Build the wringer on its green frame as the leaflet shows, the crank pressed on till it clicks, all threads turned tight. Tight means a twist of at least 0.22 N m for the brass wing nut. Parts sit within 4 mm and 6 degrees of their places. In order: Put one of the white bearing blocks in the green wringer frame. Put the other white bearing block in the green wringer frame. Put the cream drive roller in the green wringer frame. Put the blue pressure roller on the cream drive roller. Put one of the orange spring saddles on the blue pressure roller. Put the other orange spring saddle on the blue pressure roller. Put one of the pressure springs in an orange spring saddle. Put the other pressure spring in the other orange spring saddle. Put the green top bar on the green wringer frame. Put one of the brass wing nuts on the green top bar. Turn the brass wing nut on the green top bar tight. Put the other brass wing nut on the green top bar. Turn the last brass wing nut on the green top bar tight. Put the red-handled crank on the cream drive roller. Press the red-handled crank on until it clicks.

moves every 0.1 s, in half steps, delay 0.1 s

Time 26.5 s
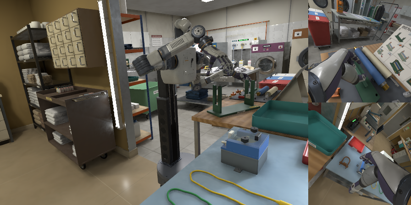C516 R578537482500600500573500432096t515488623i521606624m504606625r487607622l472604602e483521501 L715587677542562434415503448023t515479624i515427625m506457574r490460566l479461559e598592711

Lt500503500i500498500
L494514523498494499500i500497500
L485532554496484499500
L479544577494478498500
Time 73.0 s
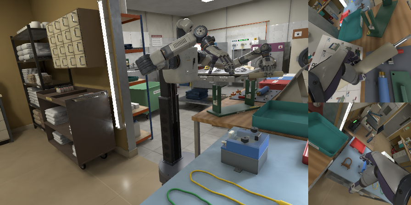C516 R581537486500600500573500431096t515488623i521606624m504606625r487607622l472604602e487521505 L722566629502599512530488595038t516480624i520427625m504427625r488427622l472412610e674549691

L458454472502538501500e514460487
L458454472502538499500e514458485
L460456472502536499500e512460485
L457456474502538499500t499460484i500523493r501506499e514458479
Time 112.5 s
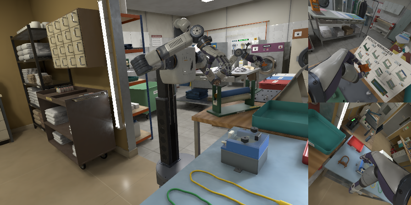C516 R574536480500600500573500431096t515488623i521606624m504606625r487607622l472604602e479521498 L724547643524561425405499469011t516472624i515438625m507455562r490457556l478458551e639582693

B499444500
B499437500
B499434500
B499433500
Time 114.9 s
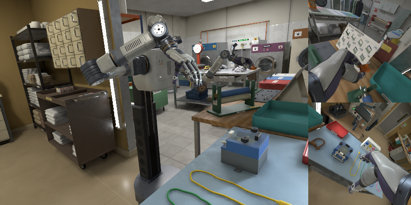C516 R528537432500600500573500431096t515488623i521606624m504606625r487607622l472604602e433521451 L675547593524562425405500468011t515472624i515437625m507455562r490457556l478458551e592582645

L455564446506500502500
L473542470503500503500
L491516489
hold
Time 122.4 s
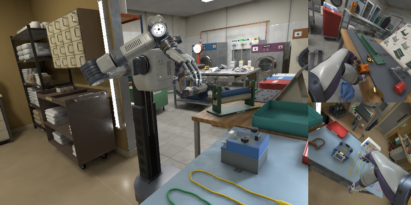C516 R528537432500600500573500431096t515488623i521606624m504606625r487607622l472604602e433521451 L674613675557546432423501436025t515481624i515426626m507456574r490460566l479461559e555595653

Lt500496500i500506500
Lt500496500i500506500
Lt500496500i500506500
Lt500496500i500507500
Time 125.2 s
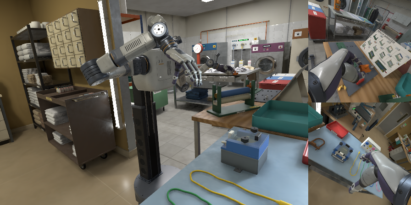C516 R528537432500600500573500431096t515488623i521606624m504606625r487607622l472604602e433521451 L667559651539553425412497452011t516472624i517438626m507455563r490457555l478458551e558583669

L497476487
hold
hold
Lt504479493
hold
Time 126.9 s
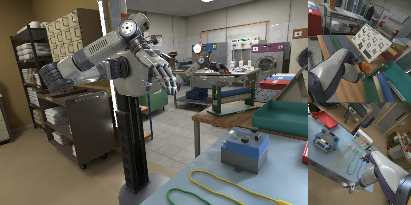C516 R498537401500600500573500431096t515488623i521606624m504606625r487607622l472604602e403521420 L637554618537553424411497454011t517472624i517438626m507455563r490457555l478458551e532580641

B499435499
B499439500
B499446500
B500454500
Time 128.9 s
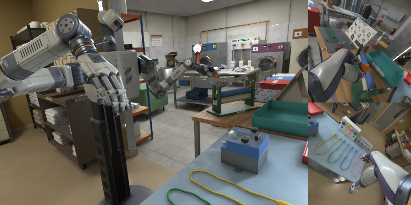C516 R466537369500600500573500431096t515488623i521606624m504606625r487607622l472604602e372521388 L605554583536553424411497455011t517472624i517438626m507455563r490457555l478458551e500580608

L470508407503512503500
L474520420501510502500
L478526436501508502500
L487520463
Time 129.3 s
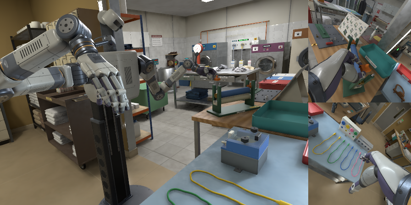C516 R466537369500600500573500431096t515488623i521606624m504606625r487607622l472604602e372521388 L599556564529556423407496462011t517472624i517438626m507455563r490457555l478458551e499582606

L496508484
hold
hold
hold
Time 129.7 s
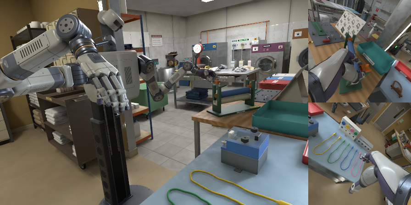C516 R466537369500600500573500431096t515488623i521606624m504606625r487607622l472604602e372521388 L597559559528556422407496464011t517472624i517438626m507455563r490457555l478458551e498584605

L501508502503506497500
L501516504504508495500
L501520504504506495500
L499518502
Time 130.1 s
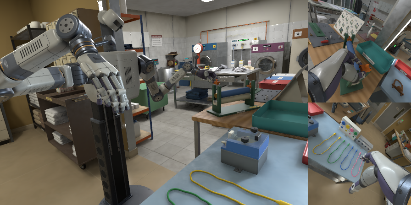C516 R466537369500600500573500431096t515488623i521606624m504606625r487607622l472604602e372521388 L598561559526557422406498467011t517472624i517438626m507455563r490457555l478458551e497584605

L500520500500502500500
L499526498
L498544499497500503500
L498560499498500508500
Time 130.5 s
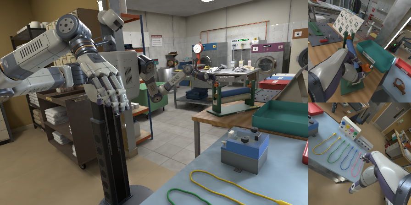C516 R466537369500600500573500431096t515488623i521606624m504606625r487607622l472604602e372521388 L598566559525557422405499468011t517472624i517438626m507455563r490457555l478458551e495585604

L500552500497500510500t501479494
L500534500497500512500
L500520500
L498512499
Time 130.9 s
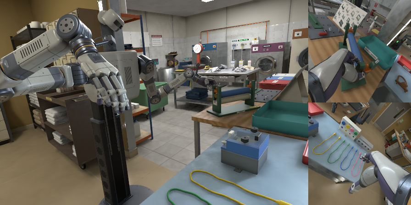C516 R466537369500600500573500431096t515488623i521606624m504606625r487607622l472604602e372521388 L598575559522557421406492468011t517472624i517437626m507455563r490457555l478458551e492588602

L496506499502500492500
L496502499504500485500
L496502499506500487500
hold
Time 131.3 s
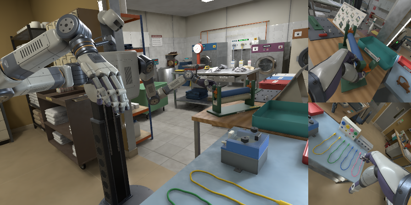C516 R466537369500600500573500431096t515488623i521606624m504606625r487607622l472604602e372521388 L597576559525557422405498468011t517472624i517437626m507455563r490457555l478458551e490589600

hold
Lt501485495i501517494
Lt500495499i500506499
Lt500501500i500499500
Lt500503500i501497500
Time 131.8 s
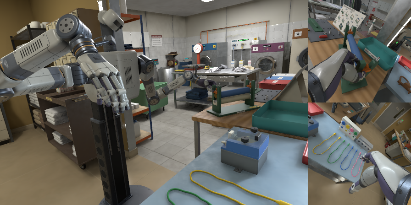C516 R466537369500600500573500431096t515488623i521606624m504606625r487607622l472604602e372521388 L597576559526557422405499468011t517472624i517436626m507455563r490457555l478458551e489589600

Lt500505500i501496500
Lt499507500i499492500m500501505r500502504l500502504
Lt499504500i498491499m500502507l500501503
Li498491499m500501508r500502507l501502506
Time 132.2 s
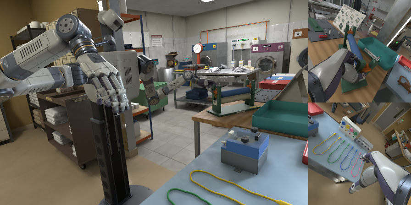C516 R466537369500600500573500431096t515488623i521606624m504606625r487607622l472604602e372521388 L597576559526557422405499468018t516477624i517434626m507455564r490457556l478459552e489589600

Lt499500500i497492500m500500506r500500504
Lm499500504r500500502l500500503
L501498502m499500503r500500502l500500502
L497494510m500500502r500500502e495494509
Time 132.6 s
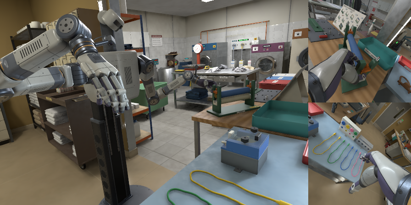C516 R466537369500600500573500431096t515488623i521606624m504606625r487607622l472604602e372521388 L597576559526557422405499468023t515479624i515426625m506456572r490459563l479461557e489589600

L495488517i500501500e494490513
L490478530i501503500r500500502l501500501e491486516
L486470542i501504500e493484519
L487470555508500502500r500501501
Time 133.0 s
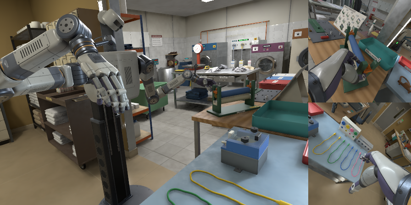C516 R466537369500600500573500431096t515488623i521606624m504606625r487607622l472604602e372521388 L596574562526557422405499468023t515479624i514425625m506456574r490459565l479461559e488588602

L491474564515502504500
L493478571525502507500
L494482567526502509500
L496488545519502507500
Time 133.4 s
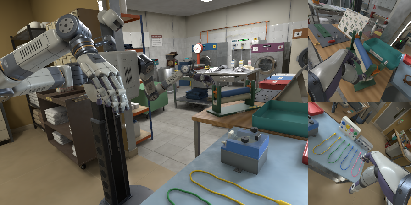C516 R466537369500600500573500431096t515488623i521606624m504606625r487607622l472604602e372521388 L594569575524565428405500469022t515479624i515428625m507456574r490460566l479461559e488581609

L499496518
hold
hold
hold
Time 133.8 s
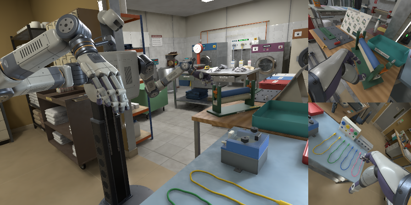C516 R466537369500600500572500431096t515488623i521606624m504606625r487607622l472604602e372521388 L593568581521572433405499470022t515479624i515428625m507456574r490460566l479461559e489577613

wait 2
B500505500
B500513500
B500523501
B500533501
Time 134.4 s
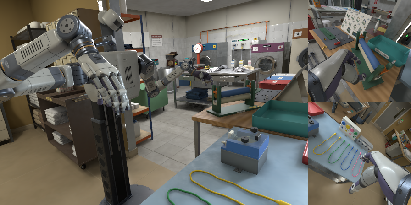C516 R467537369500600500573500431096t515488623i521606624m504606625r487607622l472604602e373521389 L594567582521572433405500469022t515479624i515428625m507456574r490460566l479461559e491577614

B501542501
L503504505500500500500 B501549501
L502502501 B501557501
B501562501
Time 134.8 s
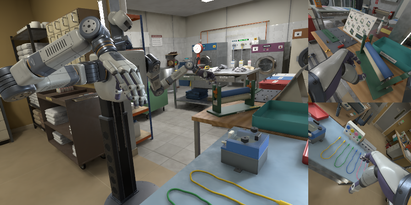C516 R479537382500600500573500431096t515488623i521606624m504606625r487607622l472604602e385521401 L606568594521572433405499469022t515479624i515428625m507456574r490460566l479461559e502577626

B501566501
B501569502
B501571502
B502572502
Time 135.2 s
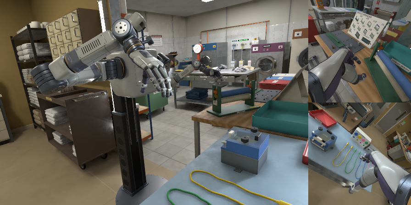C516 R499537402500600500573500432096t515488623i521606624m504606625r487607622l472604602e404521420 L624568615522572434405500469022t515479624i515428625m507456574r490460566l479461559e520577646

B502571501
B501569501
B501565501
B502560502
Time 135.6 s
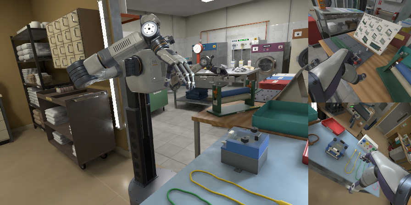C516 R521537424500600500573500432096t515488623i521606624m504606625r487607622l472604602e426521442 L646568637522572434405499468022t515479624i515428625m507456574r490460566l479461559e541577668

B502555502
B501547501
B501540501
B501531501
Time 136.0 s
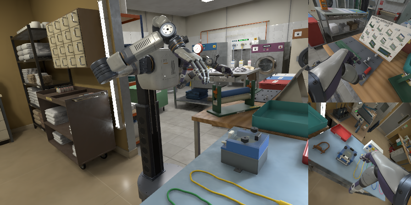C516 R538537441500600500574500432096t515488623i521606624m504606625r487607622l472604602e443521458 L662568655522572434405499468022t515479624i515428625m507456574r490460566l479461559e557577685

L497496497 B501522500
B500512500
hold
hold
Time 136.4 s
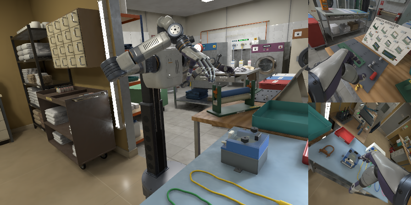C516 R546536448500600500574500432096t515488623i521606624m504606625r487607622l472604602e450521466 L669568663522572434405499468022t515479624i515428625m507456574r490460566l479461559e564577692

hold
hold
hold
hold
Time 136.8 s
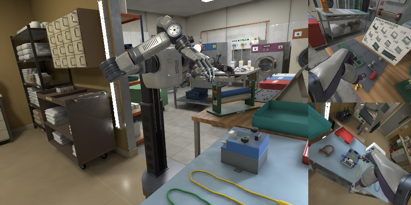C516 R545537447500600500574500432096t515488623i521606624m504606625r487607622l472604602e450521465 L668567662522572434405500468022t515479624i515428625m507456574r490460566l479461559e564577692

hold
hold
hold
hold
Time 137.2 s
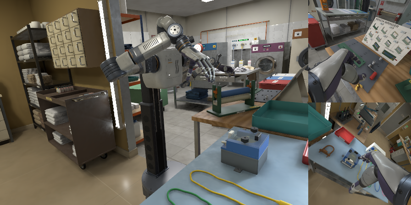C516 R545537448500600500574500432096t515488623i521606624m504606625r487607622l472604602e450521465 L668568662522572434405500468022t515479624i515428625m507456574r490460566l479461559e564577692

L525518478513502504500t500499500
L550534456526502509500t499500500
L564542441536504512500
L564542441537504510500
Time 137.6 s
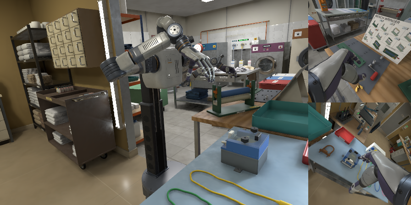C516 R545536448500600500574500432096t515488623i521606624m504606625r487607622l472604602e450521465 L673571658519578440405499469022t515479624i515428625m507456574r490460566l479461559e569575693

L562542440535504510500
L562544440535502510500t501500500
L562544440535502510500e598432498
L562544440535504510500e602420493
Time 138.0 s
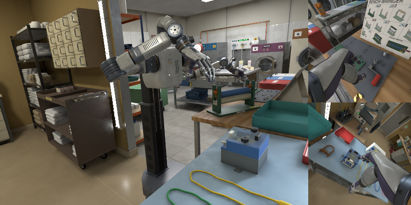C516 R545537448500600500574500432096t515488623i521606624m504606625r487607622l472604602e450521465 L685580647511591460404499471022t515479624i515428625m507456574r490460566l479461559e586565695

L557540445533504509500
L551536450531502507500
L543530458526502505500e584394473
L528520473518502503500e565392476
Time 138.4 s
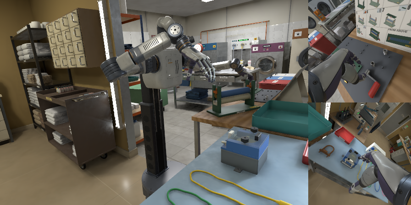C516 R545537448500600500574500432096t515488623i521606624m504606625r487607622l472604602e450521465 L697589637504598482404499473022t515479624i515428625m507456574r490460566l479461559e607548692

L521514485512502503500e559362473
L515514490510500503500e559334450
L518512488510500503500e556354432
L518512480510500503500e547406428
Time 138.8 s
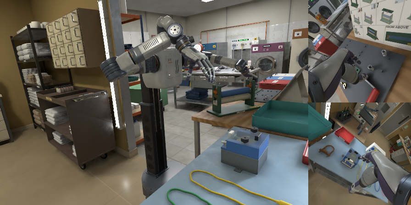C516 R545537448500600500574500432096t515488623i521606624m504606625r487607622l472604602e450521465 L702593633502600493403500474022t515479624i515428625m507456574r490460566l479461559e620520686

L518512478510502503500e536444435
L513510483508502502500e526466451
Le514482473
hold
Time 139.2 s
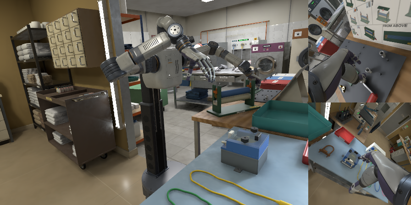C516 R545537448500600500574500432096t515488623i521606624m504606625r487607622l472604602e450521465 L705596629500600499403500475022t515479624i515428625m507456574r490460566l479461559e628505673

hold
L500500500
L500504500
L500522500
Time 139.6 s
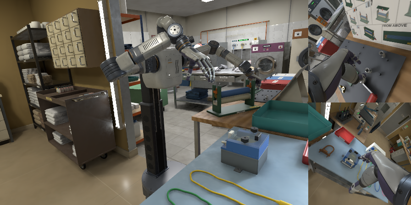C516 R545537448500600500574500432096t515488623i521606624m504606625r487607622l472604602e450521465 L705596629500600500403500475022t515479624i515428625m507456574r490460566l479461559e628505672

L500542500
L500548500502498501500
L501542498
L501534498
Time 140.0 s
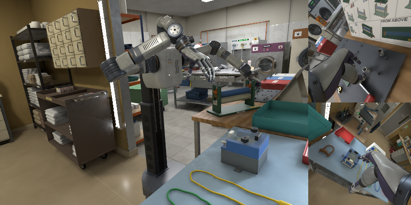C516 R545537448500600500574500432096t515488623i521606624m504606625r487607622l472604602e450521465 L705602629500600500403500474022t515479624i515428625m507456574r490460566l479461559e631506668

L500528500
L500518500
hold
hold
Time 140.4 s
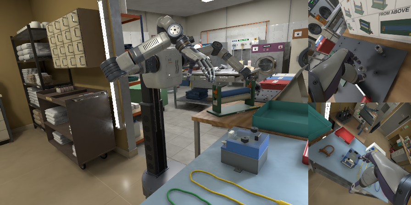C516 R545537448500600500574500432096t515488623i521606624m504606625r487607622l472604602e450521465 L705608629500600500404500474022t515479624i515428625m507456574r490460566l479461559e633507665

hold
Lt500495500i500504500
hold
Li500504500
Lt500496500i500504500
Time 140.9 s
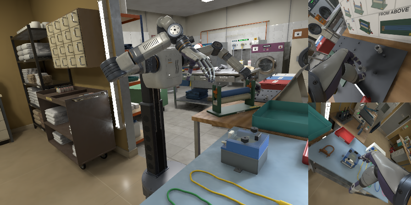C516 R545537448500600500574500432096t515488623i521606624m504606625r487607622l472604602e450521465 L706608629500600500404500474017t515475624i515430625m507456574r490460566l479461559e633507665

Lt500496500i500504500
Lt500496500i500504500
Lt499496500i500504500
Lt499496500i500504500
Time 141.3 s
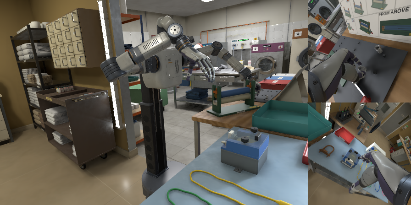C516 R545537448500600500574500432096t515488623i521606624m504606625r487607622l472604602e450521465 L706608629500600500404500474010t516471624i515435625m507456574r490460566l479461559e633507665

Lt499496500i500504500
Lt500498499i500502499
Lt501492497i501508497m500500498r500500499l500500499
Lt502486495i503514495m500500497r500500497l500500497
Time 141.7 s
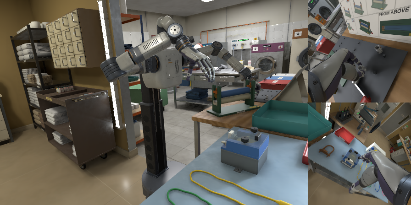C516 R545537448500600500574500432096t515488623i521606624m504606625r487607622l472604602e450521465 L706608629500600500404500474007t515468625i515437626m507456574r490460566l479461559e633507665

L500494500t502484495i503516495m500500497
L500480500m500500497r500500497l501500497
L500462500m500500497r500500497l501499498
L500448500m500500497l501499498
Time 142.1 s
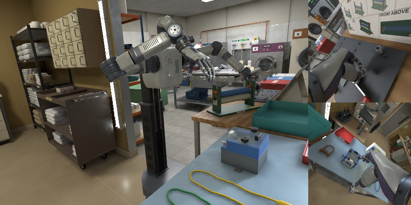C516 R545537448500600500574500432096t515488623i521606624m504606625r487607622l472604602e450521465 L706607629500600500404500474005t515467624i516439625m507456571r490460563l479461556e632507666

L499452502m500500497r500500497l500500498
L500472500
Lm500500497r500499497l500500498
hold
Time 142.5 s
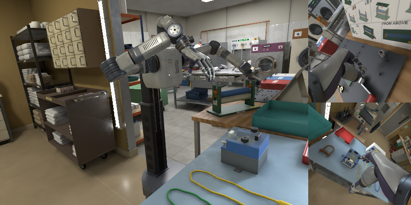C516 R545537448500600500574500432096t515488623i521606624m504606625r487607622l472604602e450521465 L706598629500600500404500474005t515467624i516439625m507456567r490460559l479460554e630505670

L500502500m500500497l500499498
B500499500
Lm500499498r499499499l500499499 B500494500
B500488500
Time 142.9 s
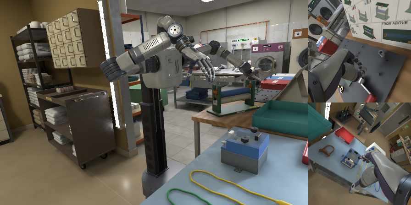C516 R545537448500600500574500432096t515488623i521606624m504606625r487607622l472604602e450521465 L706598629500600500404500474005t515467624i516439625m507456564r490459557l479459552e629505670

B500488500
Lr500499499l500499499
hold
hold
